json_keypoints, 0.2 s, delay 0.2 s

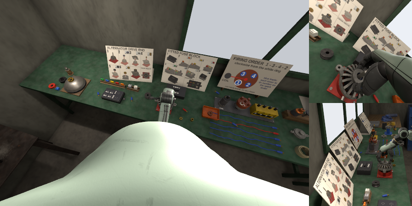R 585 -99 113, 3 -1 -100, 95 -30 3, 50, tips 19 23 149, 31 91 150, 8 93 150, -13 51 67. Camera 96 -1 918, 50 -1 -87, -2 -100 0
{"arm": {"points": [581.5, -97.9, 233.0, 551.2, -88.4, 112.1, 618.0, -109.2, 113.9], "thumb": [19.2, 22.7, 148.6], "index": [31.3, 90.9, 149.9], "middle": [7.6, 92.6, 150.2], "ring": [-13.4, 51.2, 67.0]}}

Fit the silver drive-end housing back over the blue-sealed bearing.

{"arm": {"points": [581.2, -97.9, 238.9, 540.4, -85.3, 117.9, 627.4, -112.3, 120.0], "thumb": [19.3, 9.7, 148.6], "index": [30.2, 102.4, 149.9], "middle": [8.1, 104.4, 150.2], "ring": [-13.3, 49.2, 73.0]}}
